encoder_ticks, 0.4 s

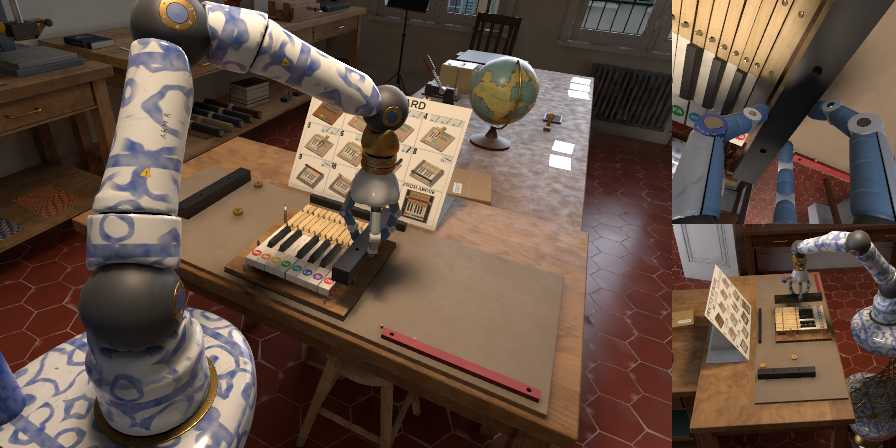R joints -33 37 -68 106 38 65 41, 470 -127 110, -1 1 -100, 0 -100 -1, 45, tips 0 -25 148, 29 18 147, -28 18 147. Torso joints 495. Base. Camera -172 -371 585, 75 37 -55, 47 -88 5
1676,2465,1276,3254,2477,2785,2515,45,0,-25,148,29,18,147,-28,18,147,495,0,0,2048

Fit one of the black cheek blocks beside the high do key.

1686,2474,1293,3268,2492,2762,2504,30,0,-1,136,20,0,141,-20,2,142,495,0,0,2048
